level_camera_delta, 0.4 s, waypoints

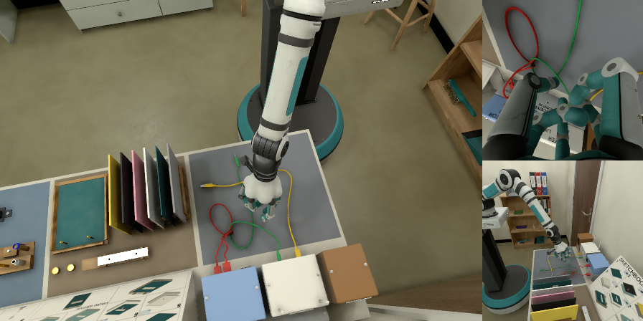R 18 852 217, -10 91 -40, 91 -7 -40, 26, tips 0 -23 147, 26 -8 108, 12 17 147, -12 16 147, 20 6 93. Base. Camera 927, -3 91 40, 100 4 0

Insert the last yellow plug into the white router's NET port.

R437509539507551496500t500500500i500500500m500500500r500500500l500500500 B500500500
